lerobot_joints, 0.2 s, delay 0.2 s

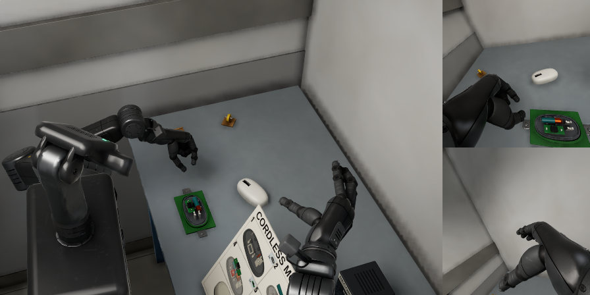R joints 64 42 -32 118 -100 38 -112, 437 -35 508, -5 98 -20, 90 14 42, 96, tips 15 -12 123, 21 106 124, 4 106 125, -13 107 122, -28 104 102. L joints -44 39 51 131 63 -62 34, 284 437 108, 21 -37 -90, -88 -47 -1, 10, tips 15 -29 124, 15 -64 125, 7 -44 74, -10 -41 66, -21 -39 59. Torso joints 305. Base. Camera 114 -647 1300, 17 68 -72, 97 -24 0
{"right_j1.pos": 64.2, "right_j2.pos": 41.7, "right_j3.pos": -31.5, "right_j4.pos": 118.2, "right_j5.pos": -99.9, "right_j6.pos": 38.4, "right_j7.pos": -111.6, "right_grip.pos": 100, "right_thumb_x.pos": 14.9, "right_thumb_y.pos": -12.0, "right_thumb_z.pos": 123.1, "right_index_x.pos": 21.1, "right_index_y.pos": 105.6, "right_index_z.pos": 124.2, "right_middle_x.pos": 3.9, "right_middle_y.pos": 106.3, "right_middle_z.pos": 125.3, "right_ring_x.pos": -12.6, "right_ring_y.pos": 106.7, "right_ring_z.pos": 121.6, "right_little_x.pos": -28.1, "right_little_y.pos": 104.4, "right_little_z.pos": 102.2, "left_j1.pos": -43.7, "left_j2.pos": 38.9, "left_j3.pos": 50.9, "left_j4.pos": 131.0, "left_j5.pos": 62.7, "left_j6.pos": -61.7, "left_j7.pos": 33.7, "left_grip.pos": 11, "left_thumb_x.pos": 15.5, "left_thumb_y.pos": -28.6, "left_thumb_z.pos": 124.4, "left_index_x.pos": 15.4, "left_index_y.pos": -64.2, "left_index_z.pos": 125.5, "left_middle_x.pos": 6.6, "left_middle_y.pos": -44.0, "left_middle_z.pos": 74.5, "left_ring_x.pos": -10.2, "left_ring_y.pos": -40.6, "left_ring_z.pos": 66.0, "left_little_x.pos": -21.1, "left_little_y.pos": -39.2, "left_little_z.pos": 59.2, "t1.pos": 304.9, "forward.pos": 0.0, "left.pos": 0.0, "turn_left.pos": 0.0}

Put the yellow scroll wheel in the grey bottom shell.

{"right_j1.pos": 64.2, "right_j2.pos": 41.8, "right_j3.pos": -31.5, "right_j4.pos": 118.2, "right_j5.pos": -99.8, "right_j6.pos": 38.4, "right_j7.pos": -111.6, "right_grip.pos": 100, "right_thumb_x.pos": 14.9, "right_thumb_y.pos": -12.0, "right_thumb_z.pos": 123.1, "right_index_x.pos": 21.1, "right_index_y.pos": 105.6, "right_index_z.pos": 124.3, "right_middle_x.pos": 3.9, "right_middle_y.pos": 106.3, "right_middle_z.pos": 125.3, "right_ring_x.pos": -12.6, "right_ring_y.pos": 106.7, "right_ring_z.pos": 121.6, "right_little_x.pos": -28.1, "right_little_y.pos": 104.3, "right_little_z.pos": 102.2, "left_j1.pos": -36.6, "left_j2.pos": 37.4, "left_j3.pos": 47.4, "left_j4.pos": 132.1, "left_j5.pos": 46.6, "left_j6.pos": -66.9, "left_j7.pos": 54.0, "left_grip.pos": 11, "left_thumb_x.pos": 15.6, "left_thumb_y.pos": -28.9, "left_thumb_z.pos": 124.4, "left_index_x.pos": 14.9, "left_index_y.pos": -63.7, "left_index_z.pos": 125.7, "left_middle_x.pos": 6.6, "left_middle_y.pos": -44.0, "left_middle_z.pos": 74.5, "left_ring_x.pos": -10.2, "left_ring_y.pos": -40.6, "left_ring_z.pos": 66.2, "left_little_x.pos": -20.8, "left_little_y.pos": -39.2, "left_little_z.pos": 59.1, "t1.pos": 304.9, "forward.pos": 0.0, "left.pos": 0.0, "turn_left.pos": 0.0}
